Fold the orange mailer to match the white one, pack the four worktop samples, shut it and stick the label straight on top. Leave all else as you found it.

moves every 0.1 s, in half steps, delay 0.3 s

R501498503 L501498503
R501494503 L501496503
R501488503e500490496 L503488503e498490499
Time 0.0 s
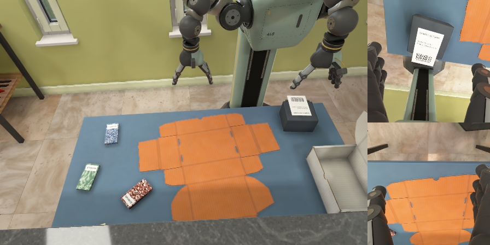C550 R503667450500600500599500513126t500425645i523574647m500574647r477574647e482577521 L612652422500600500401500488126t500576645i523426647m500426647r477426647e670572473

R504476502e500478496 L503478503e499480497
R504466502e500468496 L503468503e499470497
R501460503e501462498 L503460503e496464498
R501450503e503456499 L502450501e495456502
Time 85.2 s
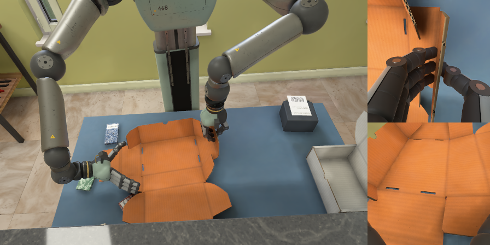C550 R445696369587538533536499407126t500398625i523602629m500602629r477603628e390611410 L519687393495600500599505513000t500520642i523504645m500504645r477505644e585586419

R462470503 L520498509
L538500517
L548500521
L549498522
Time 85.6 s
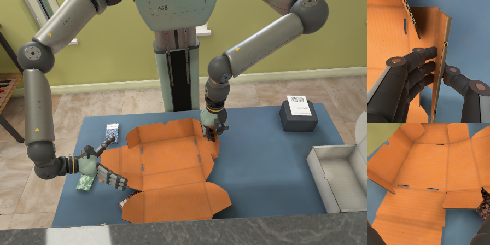C550 R435688368587538532536499407126t500398625i523602629m500602629r477603629e384604411 L521686393495600499599505513000t500520642i523504645m500504645r477505644e586586420

L548498521
R500498504 L546498520
L547498518
L548500519e536492527
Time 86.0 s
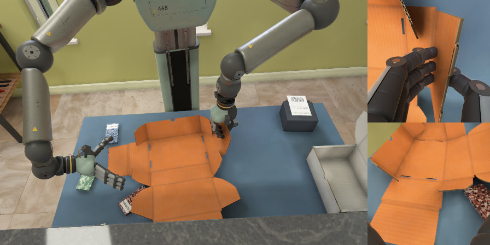C550 R436688368587538533536499407126t500398625i523602629m500602629r477603629e384604411 L530686397495600499599505513000t500520642i523504645m500504645r477505645e596586425

L548500521e533492525
L544500519t500487495i500505498m500505498r500504498e529496524
L529500513500500504500t500496498i500502499m500502499r500501499e525500522
L513496506499500506500t500501500i500499500m500499500r500499500e519498517
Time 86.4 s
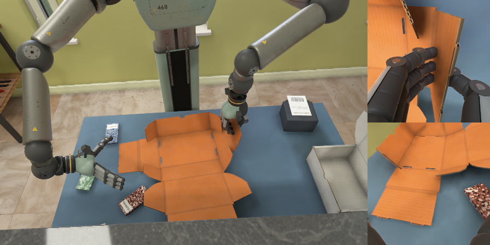C550 R436688369587538533536499407126t500398625i523602629m500602629r477603629e384604411 L540686401495600499599505513000t500520642i523504645m500504645r477505645e604584432

L504498502499498508500
L501500503499498508500i500499500m500499500r500499500
L503500503499498508500t500500499i500498500m500499500r500499500
L504498502499500508500t500502500i500497500m500496500r500496500
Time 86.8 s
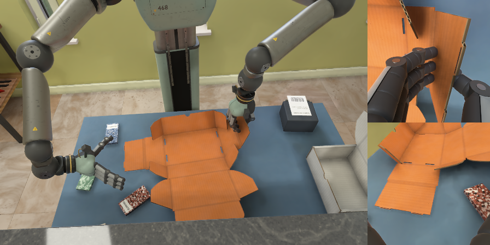C550 R436688369587538533536499407126t500398625i523602629m500602629r477603629e384604411 L544686402491600499599510514002t500522643i523503645m500503645r477504645e610584436

L503498503499500508500t500508501i500490501m500490501r500490501
L503500503498498510500t500515502i500486501m500482502r500485501
L503500503498498510500t500516502i500482501m500477502r500482501
L504498502499498508500t500515501i500479501m500475501r500480501
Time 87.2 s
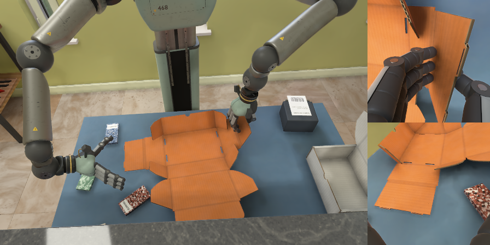C550 R436688369587538533536499407126t500398625i523602629m500602629r477603629e384604411 L544686402485599498598516514007t500524643i523500645m500500645r477500645e613585440

L504498502499500508500i500483501m500483500r500483501
L504500502499500508500t500505500i500486501m500489500r500485501
Lt500501500
Lt500499500i500495500m500498500
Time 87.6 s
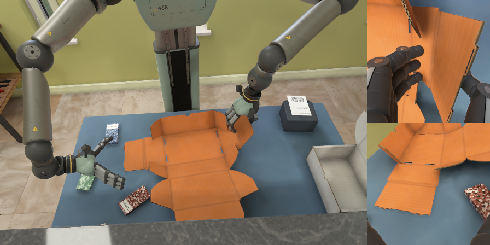C550 R436688369587538533536499407126t500398625i523602629m500602629r477603629e384604411 L545686402477597497596523515051t500541645i523476646m500473647r477477646e617586444

Lt500498500
Lt500497500
Lt500496500
L501498503
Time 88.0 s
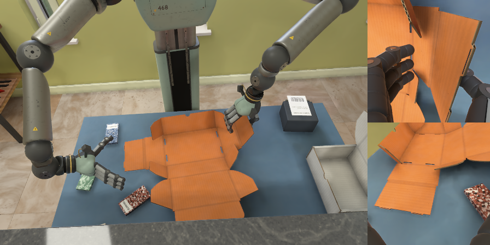C550 R436688369587538533536499407126t500398625i523602629m500602629r477603629e384604411 L545686402476597496596524515054t500541645i523470647m500470647r477470647e617587445

L502498505t500496500
R500496504 L502496505
Lt500496500
hold
Lt500496500
hold
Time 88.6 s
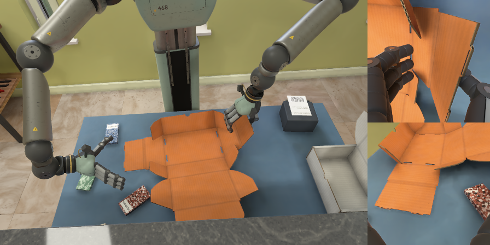C550 R436687369587538533536499407126t500398625i523602629m500602629r477603629e384604411 L545686403476597496596524515049t500536645i523470647m500470647r477470647e618586446

L505490502t500502500i500495500m500495500r500495500
L517472505t500507500i500492500m500491500r500492500
L525456507t500510500i500489500m500489500r500489500
L527448508t500512500i500488500m500488500r500488500
L509444504t500513500i500488500m500488500r500488500
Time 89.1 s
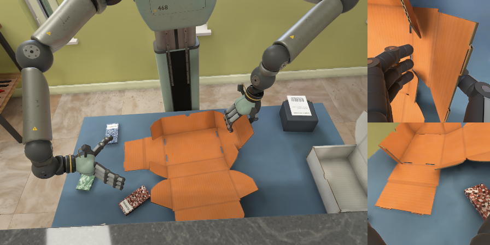C550 R436688369587538533536499407126t500398625i523602629m500602629r477603629e384604411 L546685403476597496596524515049t500534645i523468647m500468647r477468647e619585447

L470442498502500495500t500513500i500488500m500488500r500488500
L433450493503500488500t500513500i500488500m500488500r500488500e450466430
L411470494502500486500t500511500i500490500m500490500r500490500e429474412
L406494496501500487500e414488412
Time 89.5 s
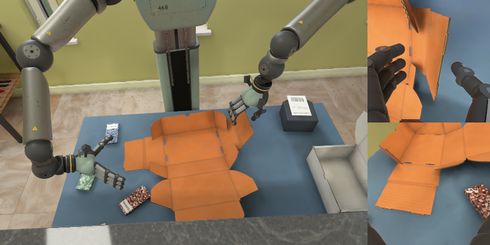C550 R436687369586538533536499407126t500398625i523602629m500602629r477603629e384604411 L549673403476597496596524515076t500547645i523454647m500454647r477454647e620580448

L408512497503500488500
L412526496501502487500
L417540494500502489500
R509502500500502500500 L419548495500500489500
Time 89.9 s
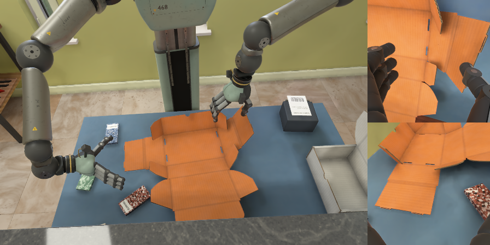C550 R435688369587538533536499407126t500398625i523602629m500602629r477603629e384604411 L530669402486599498598514515098t500558645i523443647m500443647r477443647e602576430

R521514492499504502500 L422550494500500489500
R531524485499506502500 L436556496501500492500e410528467
R534526482499508502500e529532493 L472562499500500496500
R536524483499508502500e527534494 L497566501
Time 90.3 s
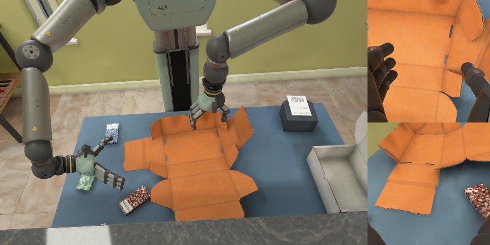C550 R437688368587538532535499406126t500398625i523602629m500602629r477603629e385605411 L512678400495600499599505515099t500559645i523443647m500443647r477443647e579582417

R536526483499506502500e529532493 L505568504
R535522480498506499500e536528492 L504564502
R531526483500508500500e540532494 L501568503
R526520485500508500500 L500556504
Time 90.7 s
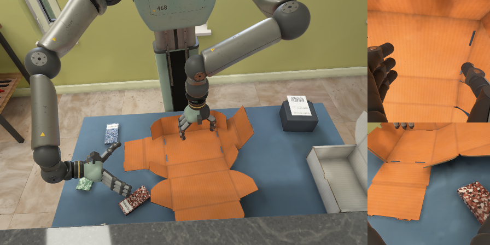C550 R444694364588539527530499405126t500398625i523602629m500602629r477603629e390611410 L505692400498600500599502515099t500559645i523443647m500442647r477443647e572590415

R514508493 L501526503
R504500502
hold
hold
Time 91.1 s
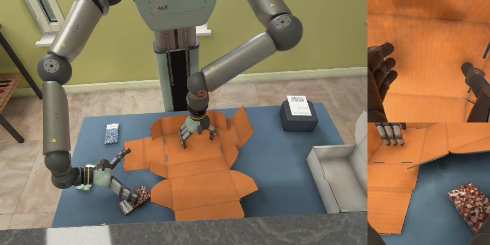C550 R450700359589539523526499403126t500398625i523602629m500602629r477603629e396616409 L506705400498600500599502515100t500560645i523443647m500443647r477443647e570597415

L501502503
L501506503
L501510503
Lr500499500
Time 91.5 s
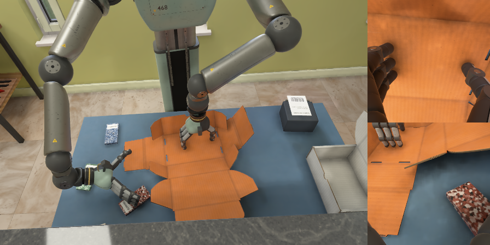C550 R450700360589539523525499403126t500398625i523602629m500602629r477603629e396616409 L506705400498600500599502515100t500560645i523443647m500443647r477443647e570597415

Li500499500
Lt500499500
Lm500499500
L503512503r500498500
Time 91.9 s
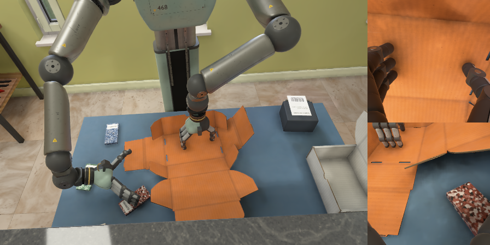C550 R450700360589539523525499403126t500398625i523602629m500602629r477603629e396616409 L505705400499600499599501515100t500561645i523443647m500443647r477443647e569597415

L503518503t500498501i500498500
L503522503
L503526503
L503528503m500498499r500498499
L503530503t500497501i500498499r500497499
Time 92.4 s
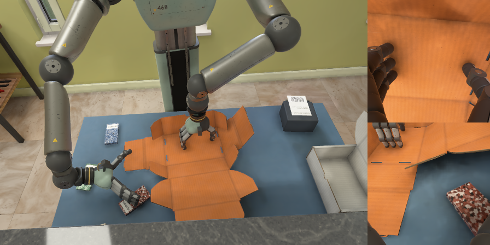C550 R450700360589539523525498403126t500398625i523602629m500602629r477603629e396616409 L505705400499600499599502515101t500561644i523443647m500443647r477443647e569598416

hold
Lm500498500r500497500
Li500497500
L503530503501500503500t500496502
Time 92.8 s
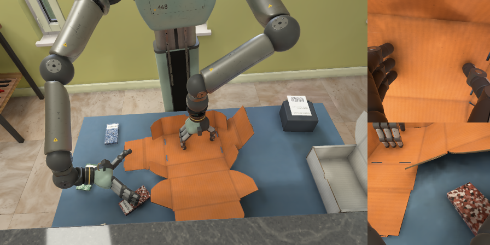C550 R450700360589539523525498403126t500398625i523602629m500602629r477603629e396616409 L505705400499600500599501515101t500561644i523443646m500442646r477443646e569598415

Li500497501
R513500499 Lm500498501r500497501
R535504500 Lt500495502r500496501
R554506502
R560506502
R557504503 Lt500495502
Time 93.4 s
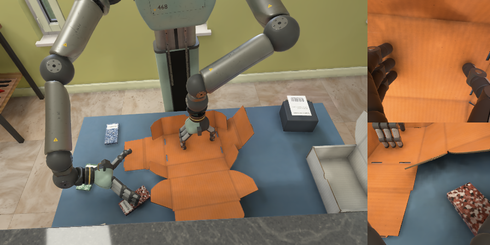C550 R452700360589539523525498403126t500398625i523602629m500602629r477603629e397617409 L505705400499600499599501515101t500561645i523442646m500442646r477443646e569598415

R548502506499498502500 Li500499500
R539500506 Lt500495502r500496500
R537498505500498500500
R539500511500494500500 Lr500495500
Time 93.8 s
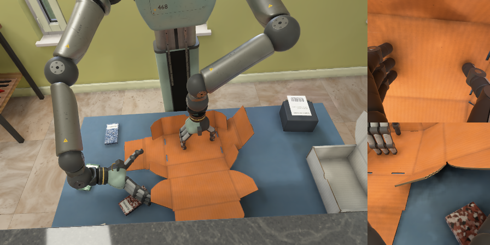C550 R464701361589539523526498403126t500398625i523602629m500602629r477603629e400619409 L505705400499600499599501515101t500560645i523441647m500442647r477443647e569598415

R539500520500488500500 Lt500494501
R528502530500482500500
R503506543498476499500
R486510553498476499500 Li500500499
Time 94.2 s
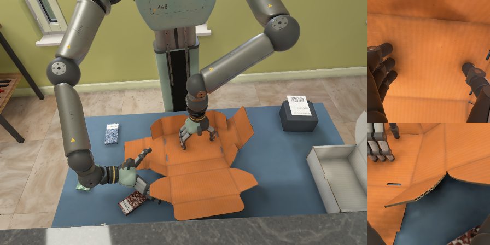C550 R472701363588539526529498404126t500398625i523602629m500602629r477603629e403619408 L505705400499600499599501515101t500561645i523441647m500442647r477443647e569598415

R484510556498484499500 Li500501500
R487510560
R491508561500500500500
R492506558500504500500 Lt500494502r500495499
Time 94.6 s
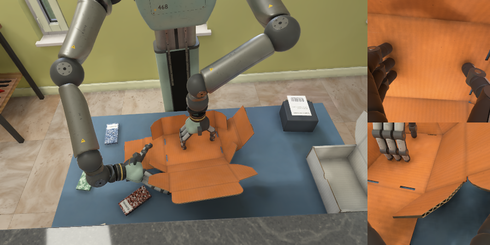C550 R472703373583539540544497410126t500398625i523602629m500602629r477603629e402618407 L506705400499600499599501515101t500560645i523441646m500442647r477442647e569598415

R496506553498508499500
R499506548498510499500
R500502544498510499500e446504544 Lm500498500r500501500
R503500534499508502500 Lt500492502r500503501
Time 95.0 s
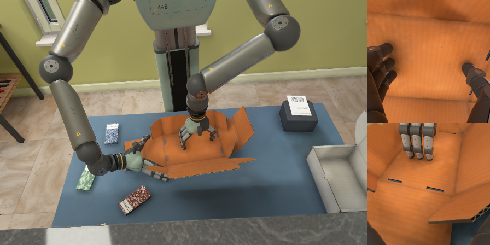C550 R470704386584539538543496410126t500398625i523603628m500602629r477603629e388620416 L505705400499600499599501515101t500560645i523442646m500442647r477441647e569598415

R503500519500504500500 Lr500504501
hold
Lr500503500
Ri500498502
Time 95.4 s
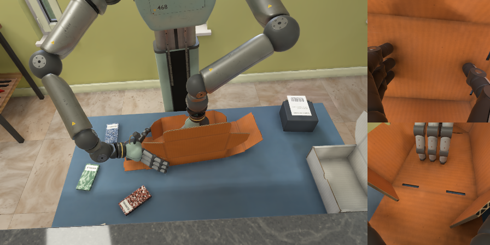C550 R470705394586539532536495407126t500398625i523604627m500602629r477603629e379620423 L505705400499600500599501515101t500561645i523442646m500442646r477439646e569598415

R508502506499506502500i500497502 Lt500491501m500497500r500504500
R519504513499520502500
R526504516500530500500
R528502515500530500500i500497502 Lt500490502r500503501
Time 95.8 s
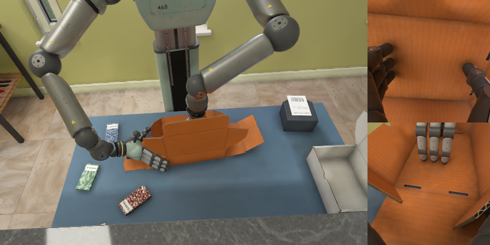C550 R470705394587539531536495407126t500398625i523604627m500602629r477603629e378621424 L505705400499600500599501515101t500561645i523442646m500442646r477441646e569598415

R526496509505524502500i500498501 Lr500503501
R524488504516514503500 Lm500497501r500504501
R519486502519506502500
R513492501
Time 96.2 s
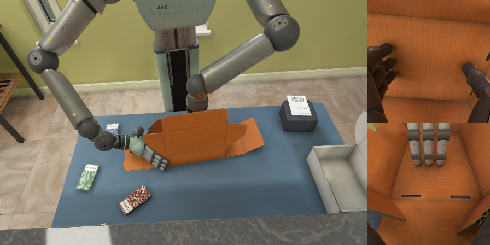C550 R475705396591539511514496401126t500398625i523601629m500602629r477603629e371624435 L505705400499600500599501515101t500561644i523442646m500442646r477441646e569598415

Ri500501499 Lt500489502
hold
Ri500502499 Li500499501
Ri500499500m500496502r500496502
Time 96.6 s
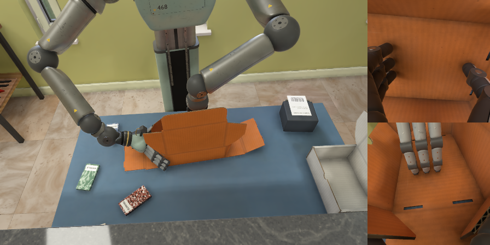C550 R476703396591539511510504401126t500397625i523600630m500602629r477603629e371624435 L505705400499600500599501515101t500561644i523442646m500442646r477442646e569598415

Ri500499500m500492504r500492504 Lt500489503
R507498499i500499500m500490506r500489506 Lr500503501
Ri500502499m500501500r500489507
R508498501500498500500t500502502i500500501m500501500r500501500 Lt500489502
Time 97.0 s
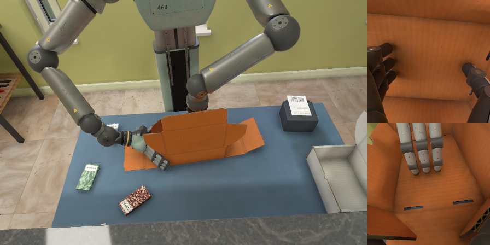C550 R476703396591539511510504401126t500397625i523601629m500600630r477600630e371624435 L505705400499600500599501515101t500560644i523442647m500442647r477442646e569598415

R506498501t500504504i500497503m500498502r500502499
R507498499i500492506m500495503
R505498498497498501500t500503502r500499500 Lt500489502
R507498499t500501501
